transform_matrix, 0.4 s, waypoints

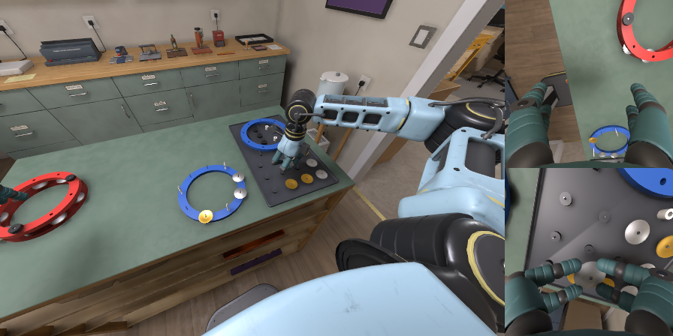R 419 -318 58, 1 0 -100, 32 -95 1, 16, tips 19 -16 108, 19 17 108, -19 17 109, -19 -16 108. L 437 342 199, 0 0 -100, 98 -21 0, 112, tips 19 66 131, 19 -66 131, -19 -66 131, -19 66 131. Base. Head -26 49. Camera 122 -35 497, 59 -29 -76, -44 -90 0
right matrix: 0.948 0.318 0.006 0.419 0.318 -0.948 -0.004 -0.318 0.004 0.006 -1.000 0.058; gripper: 0.016; thumb: 0.019 -0.016 0.108; index: 0.019 0.017 0.108; middle: -0.019 0.017 0.109; ring: -0.019 -0.016 0.108
left matrix: 0.214 0.977 0.000 0.437 0.977 -0.214 0.002 0.342 0.002 -0.001 -1.000 0.199; gripper: 0.112; thumb: 0.019 0.066 0.131; index: 0.019 -0.066 0.131; middle: -0.019 -0.066 0.131; ring: -0.019 0.066 0.131
base: 0.000 0.000 0.000
head: -0.460 0.856

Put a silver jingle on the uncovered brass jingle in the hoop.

right matrix: 0.791 0.612 -0.001 0.400 0.612 -0.791 0.002 -0.151 0.000 -0.002 -1.000 0.061; gripper: 0.001; thumb: 0.019 -0.014 0.107; index: 0.019 0.013 0.107; middle: -0.019 0.013 0.107; ring: -0.019 -0.013 0.107
left matrix: 0.214 0.977 0.000 0.437 0.977 -0.214 0.000 0.342 0.000 0.000 -1.000 0.199
